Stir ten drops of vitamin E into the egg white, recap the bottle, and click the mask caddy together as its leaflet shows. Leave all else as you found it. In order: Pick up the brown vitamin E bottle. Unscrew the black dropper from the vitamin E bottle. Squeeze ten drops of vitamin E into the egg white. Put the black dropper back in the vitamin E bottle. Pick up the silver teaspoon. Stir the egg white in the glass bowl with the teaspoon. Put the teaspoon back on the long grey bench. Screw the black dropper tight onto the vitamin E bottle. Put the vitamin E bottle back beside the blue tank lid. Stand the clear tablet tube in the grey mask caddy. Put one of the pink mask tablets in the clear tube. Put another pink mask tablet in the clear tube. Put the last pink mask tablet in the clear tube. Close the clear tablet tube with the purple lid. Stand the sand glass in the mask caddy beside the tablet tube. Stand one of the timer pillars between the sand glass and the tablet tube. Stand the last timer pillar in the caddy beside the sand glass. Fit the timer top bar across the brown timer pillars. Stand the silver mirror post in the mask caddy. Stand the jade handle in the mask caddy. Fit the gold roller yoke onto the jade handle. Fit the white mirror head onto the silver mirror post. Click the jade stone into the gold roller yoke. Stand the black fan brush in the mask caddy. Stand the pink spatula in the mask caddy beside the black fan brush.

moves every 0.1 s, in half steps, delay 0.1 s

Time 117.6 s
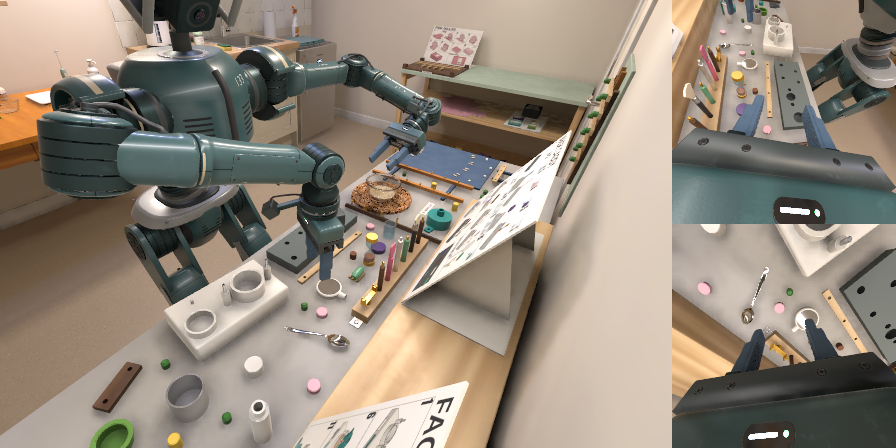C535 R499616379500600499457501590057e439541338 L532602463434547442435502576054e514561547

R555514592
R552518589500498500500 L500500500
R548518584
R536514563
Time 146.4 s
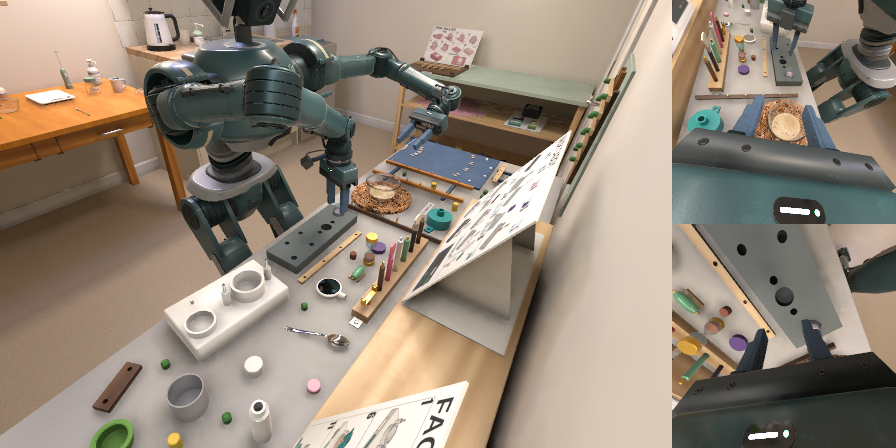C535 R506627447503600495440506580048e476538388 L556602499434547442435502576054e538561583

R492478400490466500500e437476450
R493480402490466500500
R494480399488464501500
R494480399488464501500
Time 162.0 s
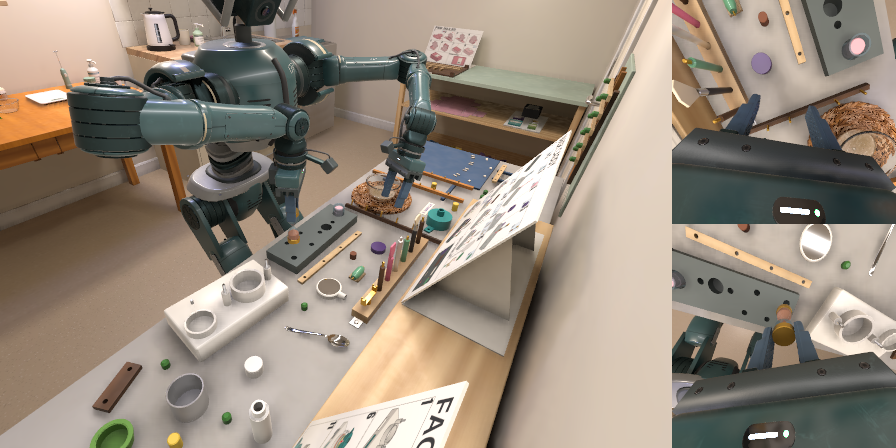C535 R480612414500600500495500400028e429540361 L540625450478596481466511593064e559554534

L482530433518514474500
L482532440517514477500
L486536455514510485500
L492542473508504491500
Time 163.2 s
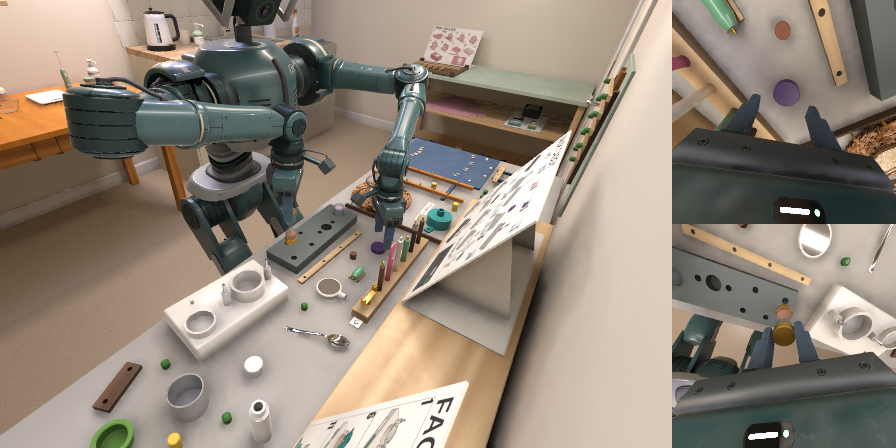C535 R479612414499600500495500400028e429540361 L535641431500600500481500598064e553558499

L493516500
L494528502
L493534500e497510490
L496530501e496508491
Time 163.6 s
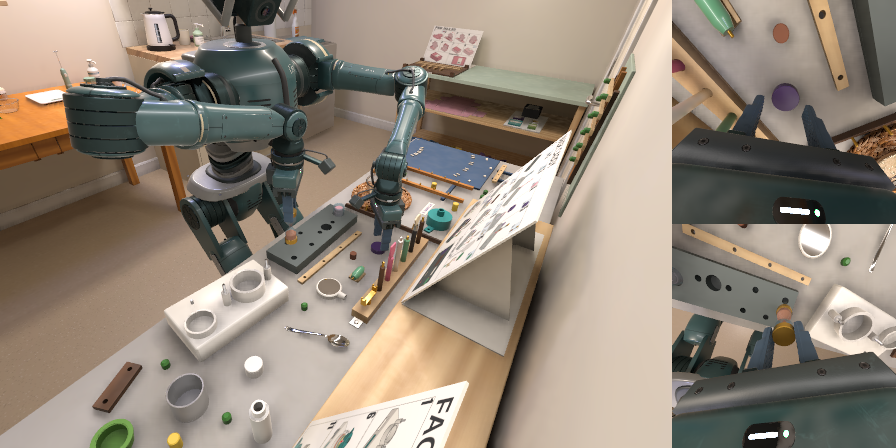C535 R479612414499600500495500400028e429540361 L534644432500600500481500598054e553560499

L500520500e498508494
L500512500e499508498
R500498500 L500504500
hold
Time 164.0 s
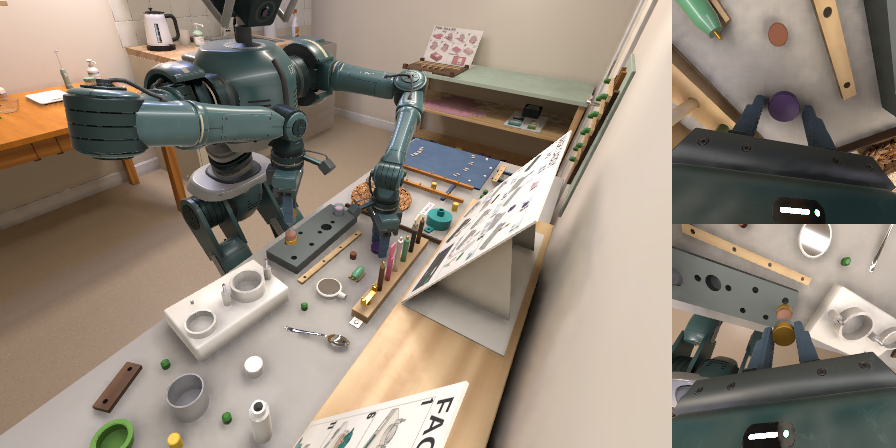C535 R479612414499600500495500400028e429540361 L533649432500600500481500598054e552562498

L500502500500500500460
L500500500500500500460
L500500500500500500460
L500500500500500500460
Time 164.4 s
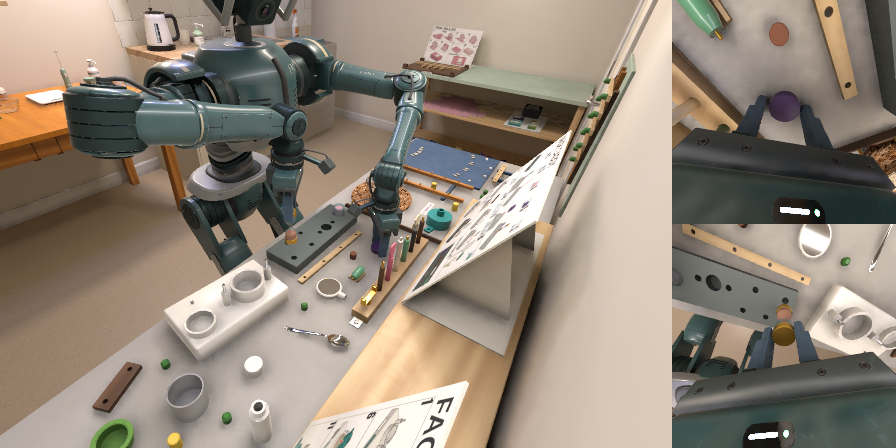C535 R479612414499600500495500400028e429540361 L533649432500600499481500598045e552562498

L500500500500500500490
L500500500500500500490
L500500500500500500490
hold
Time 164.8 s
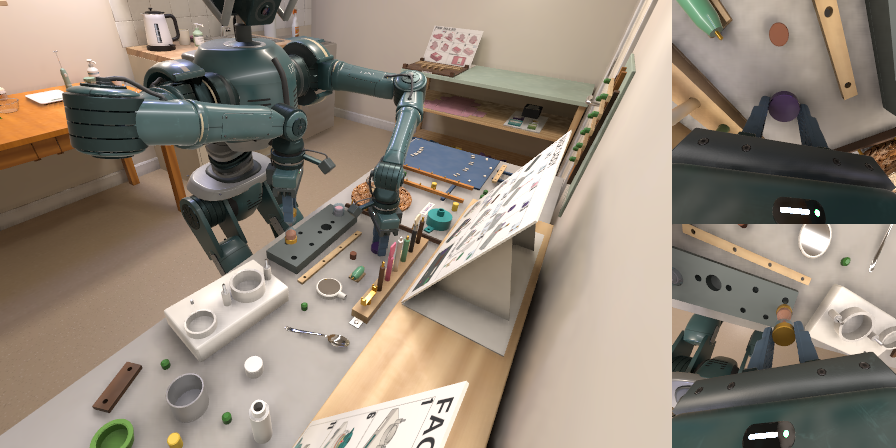C535 R479612414499600500495500400028e429540361 L533649432500600499481500598040e552562498

hold
hold
hold
L500484500
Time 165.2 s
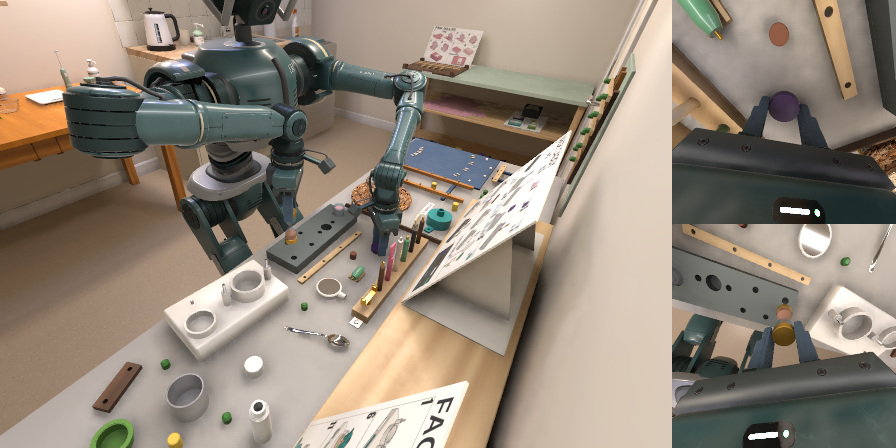C535 R479612414499600500495500400028e429540361 L533649431500600499481501598040e552562498

L498466501
L497442502
L492424509
L471434535500508500500
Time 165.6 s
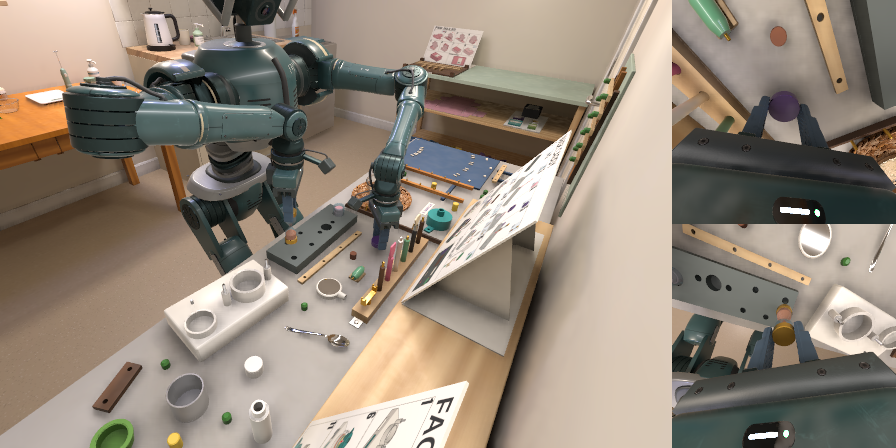C535 R479612414499600500495500400028e429540361 L533642432500600499481501598040e553557499

L452456559500516500500
L442474572501518502500
L438484574501518502500
L437488576501518502500e504480532
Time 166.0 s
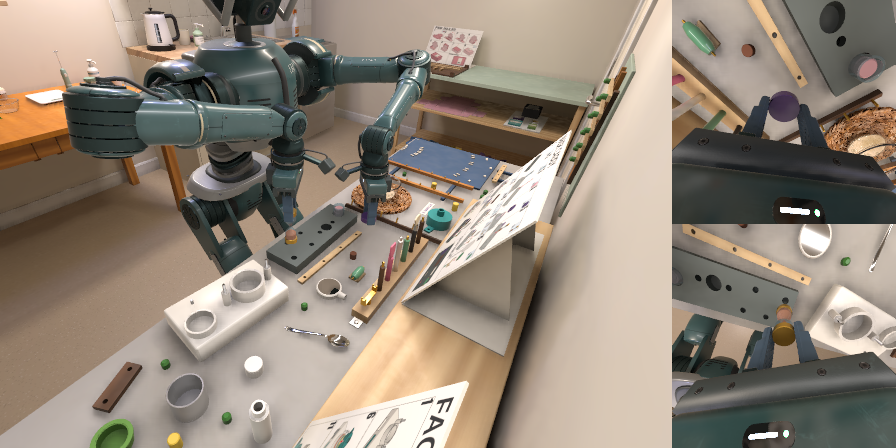C535 R479612414499600500495500400028e429540361 L522630445500600499492501600040e556549510

L438490574500518500500e503480530
L442496566500516500500e502488519
L454504555501514502500
L474518532501508502500
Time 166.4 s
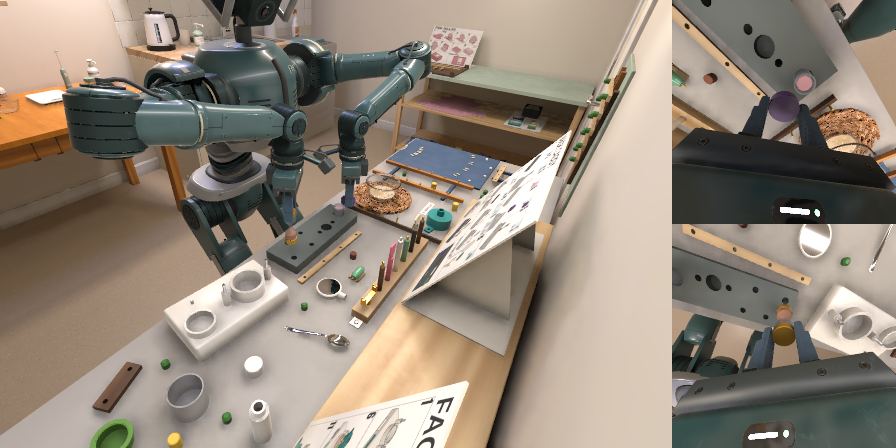C535 R479612414500600500495500400028e429540361 L511628460500600499503501600040e556546514

L490526513
L497516502
L499506498
hold
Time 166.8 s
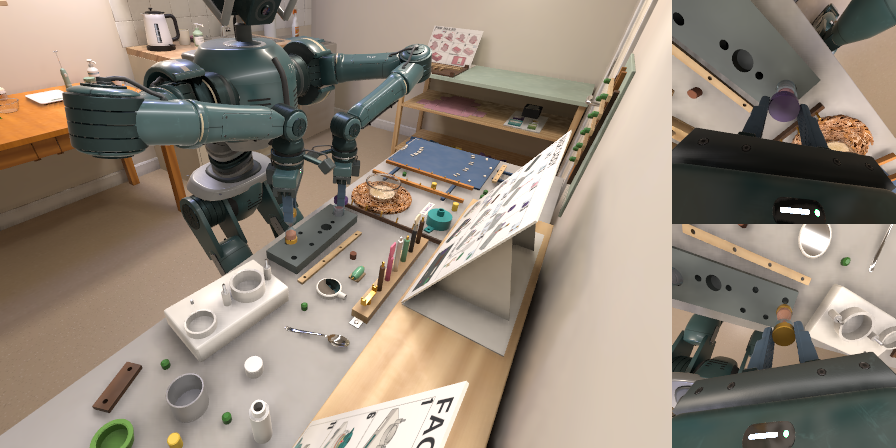C535 R479612414499600500495500400028e429540360 L508632464499600499507501600040e557548514

L500500500
hold
hold
L500502500
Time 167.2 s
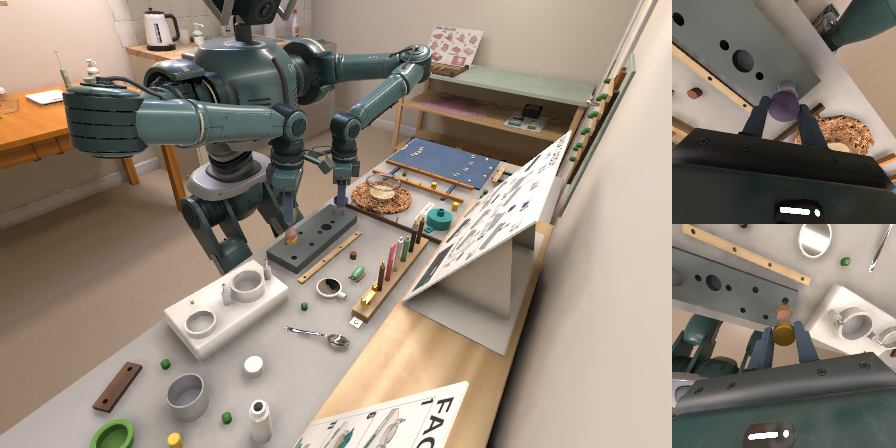C535 R479612414499600500495500400028e429540360 L508632464499600499507501600040e557548514

L498506501
L496510501
L496510501
L498510501
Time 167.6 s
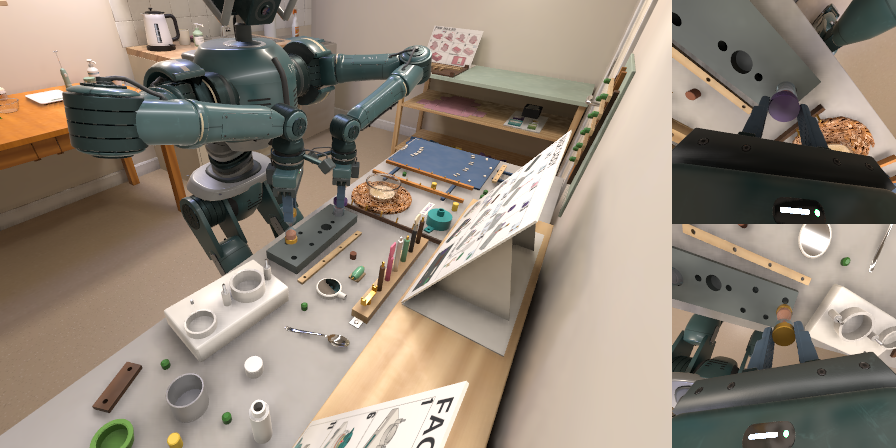C535 R479612414499600500495500400028e429540360 L507634464499600499507501600040e557549514

L500512500
L500512500
L500512500
L500512500
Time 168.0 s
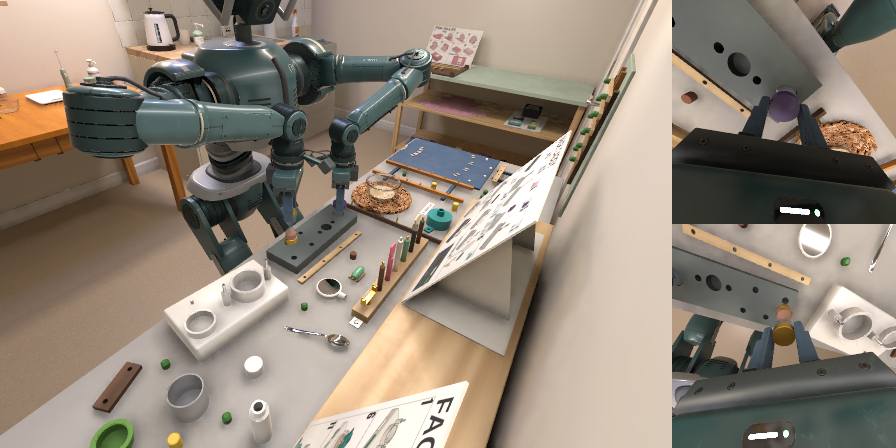C535 R479612414499600500495500400028e429540360 L507636464499600499507501600040e557551513

L500500500
hold
hold
hold
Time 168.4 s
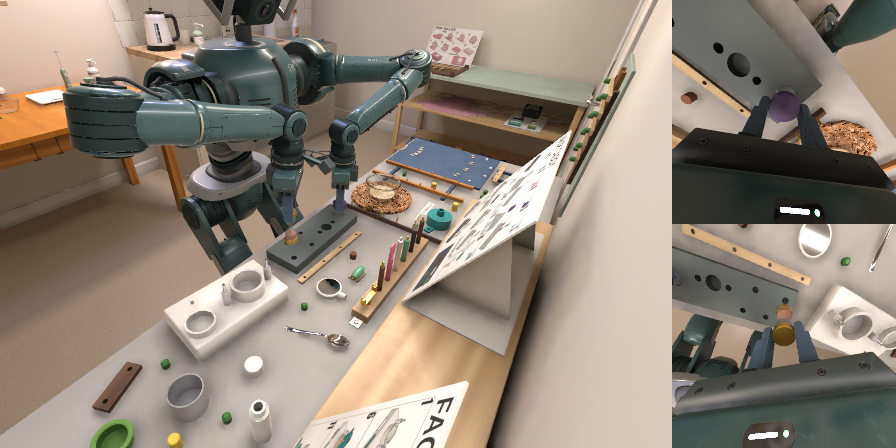C535 R479612414499600500495500400028e429540360 L507636464499600499507501600040e557551513

hold
hold
hold
L498502501
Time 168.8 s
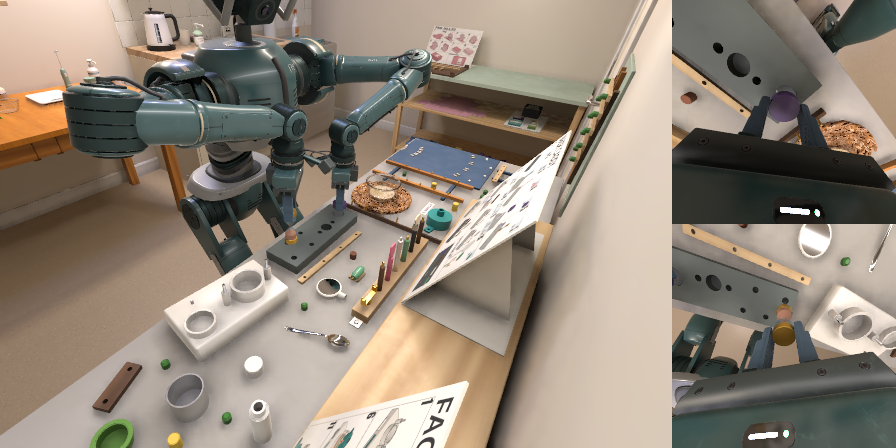C535 R479612414499600500495500400028e429540360 L507636464499600499507501600040e557551513

L498504501
L498510501
L498514501
L500500500
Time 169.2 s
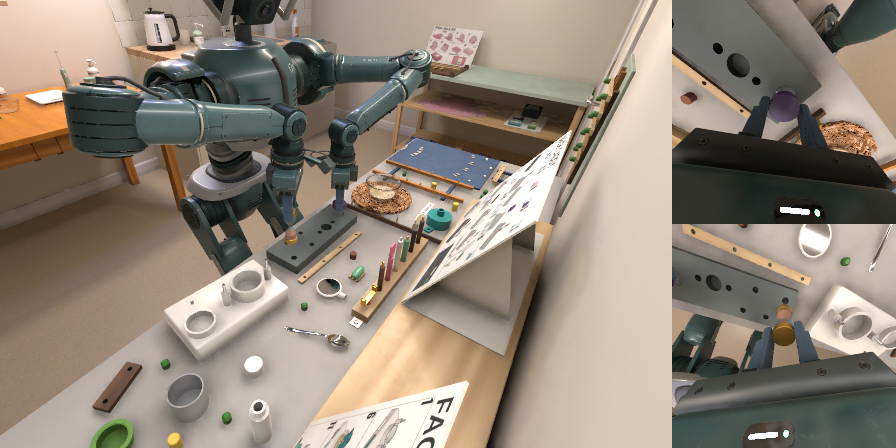C535 R479612414500600500495500400028e429540360 L507636464499600499507501600040e557551513

hold
hold
hold
hold
